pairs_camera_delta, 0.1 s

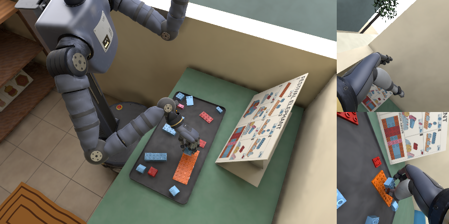R 84 162 996, -6 89 46, 97 15 -16, 13, tips 22 29 124, 15 68 125, 6 45 63, -10 43 56, -22 42 51. L 206 -391 729, 16 84 -52, -99 14 -8, 96, tips 15 12 123, 21 -106 124, 4 -106 125, -13 -107 122, -28 -104 102. Camera 1785, -5 -52 -85

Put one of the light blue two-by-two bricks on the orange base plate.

R: position x=-6 y=+27 z=-10 rotation rx=+0.1 ry=+3.9 rz=+7.0 grip=-13 thumb thumb_x=-4 thumb_y=+29 thumb_z=-12 index index_x=+5 index_y=-28 index_z=-11 middle middle_x=+0 middle_y=+0 middle_z=+0 ring ring_x=+0 ring_y=+1 ring_z=+0 little little_x=+1 little_y=-1 little_z=+1 | L: position x=+0 y=+0 z=+0
